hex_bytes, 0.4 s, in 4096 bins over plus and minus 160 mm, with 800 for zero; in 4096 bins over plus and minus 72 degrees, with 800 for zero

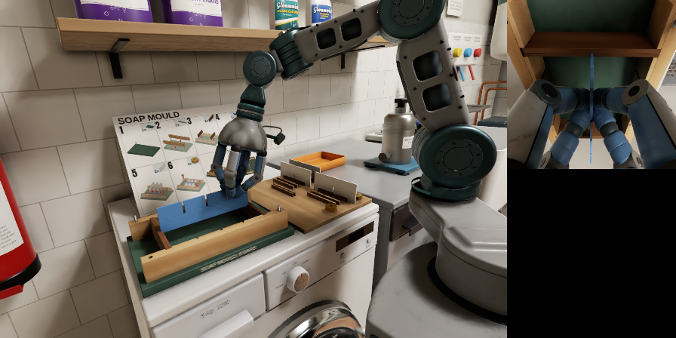R -62 221 552, -29 94 -17, -19 -24 -95, 2, tips 0 -11 156, 11 0 156, 0 11 157, -11 0 156. Base. Camera 327, -2 30 95, 100 7 0

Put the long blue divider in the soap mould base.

8287D88A3800800800FFF800800800800800800800800800800800800800800800
